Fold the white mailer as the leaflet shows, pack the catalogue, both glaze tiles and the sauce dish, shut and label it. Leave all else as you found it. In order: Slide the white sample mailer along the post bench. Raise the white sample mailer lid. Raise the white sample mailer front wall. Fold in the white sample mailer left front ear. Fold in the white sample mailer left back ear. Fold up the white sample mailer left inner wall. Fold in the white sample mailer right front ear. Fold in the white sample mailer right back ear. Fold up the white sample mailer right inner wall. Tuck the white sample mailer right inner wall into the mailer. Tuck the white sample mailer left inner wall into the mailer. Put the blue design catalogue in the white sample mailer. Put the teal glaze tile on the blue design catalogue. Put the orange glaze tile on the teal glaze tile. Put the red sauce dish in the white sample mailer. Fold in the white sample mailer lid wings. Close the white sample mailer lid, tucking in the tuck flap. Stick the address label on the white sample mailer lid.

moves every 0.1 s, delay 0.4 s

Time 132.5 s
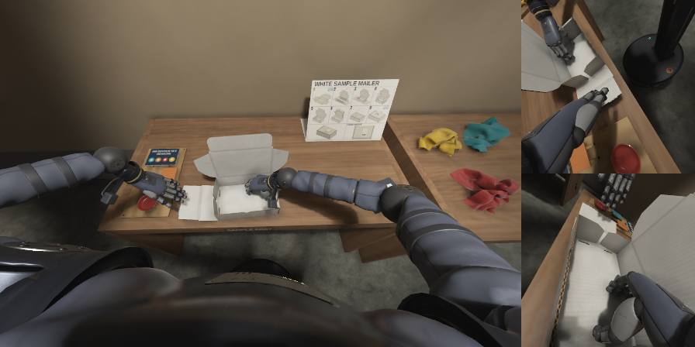C558 R497674332500600500407500538066t515508624i521589625m504590625r488592621l473593608e584596289 L399648315454588493412453487030t556396574i527356597m504346602r482355598l460377585e364556261 E508557

L481555501503500483500
L497552502503500483500
L512541504503501484500
L524529504502501485500
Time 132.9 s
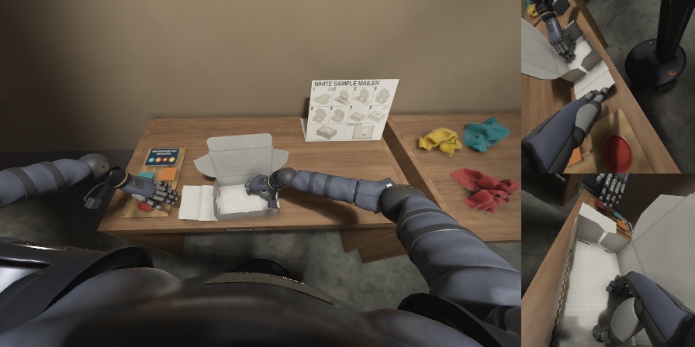C558 R497674332500600500407500538066t515508624i521589625m504590625r488592621l473593608e584596290 L387657315467594494407466487030t556396574i527356597m504346602r482355598l460377585e363553260 E508557

L531519505502500486500
L533513505502500488500
L534512505501500489500
L535511506501500489500
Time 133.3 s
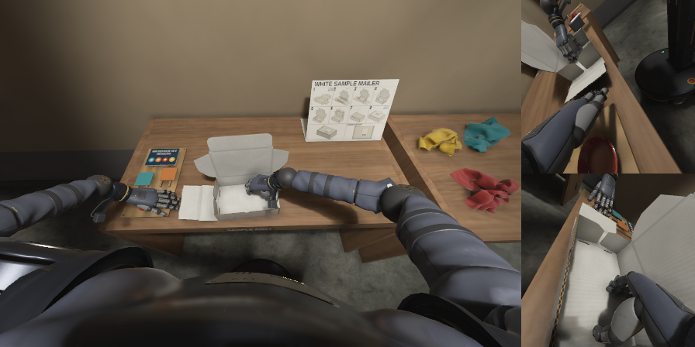C558 R497674332500600500407500538066t515508624i521589626m504590625r488592621l473593608e584596289 L389677315491600498401491486030t556396574i527356597m504346602r482355598l460377585e367571260 E508557

L534507506502500489500e510518502
L530501505502500488500e507513501
L527493504501500489500
L525484504
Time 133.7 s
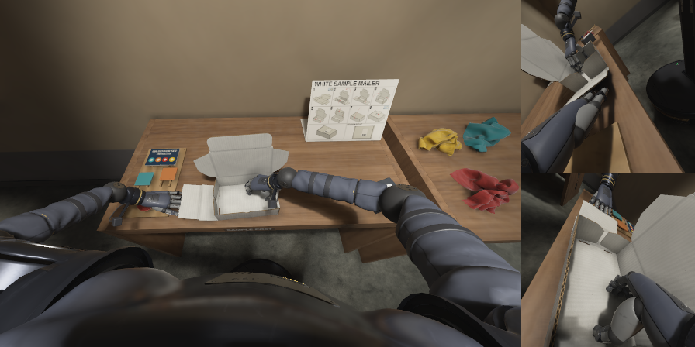C558 R497674332500600500407500538066t515508624i521589625m504590625r488592621l473593608e584596290 L403682317510600501401510486030t556396574i527356597m504346602r482355598l460377585e371583259 E508557

L523480504
L524484504500500500500
L521490504
L512495503
